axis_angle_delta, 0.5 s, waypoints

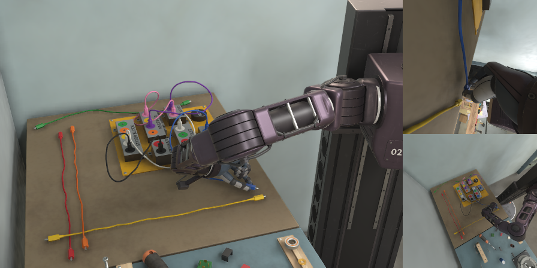R 40 -359 18, 26 73 -63, -93 36 3, 0, tips 13 31 104, 13 50 105, 6 38 53, -8 34 48, -18 35 43. Base. Camera 1040 -476 829, -84 0 -55, 1 100 -1

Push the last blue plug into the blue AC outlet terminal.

position: -1.9 -1.8 7.5; rotation: -0.90 0.37 -0.23 17.5; gripper: 0.0; thumb: 0.1 1.4 -0.5; index: 0.3 -1.5 -0.6; middle: 0.0 0.0 0.0; ring: 0.0 0.2 -0.2; little: 0.0 0.0 -0.1
base: 0.0 0.0 0.0
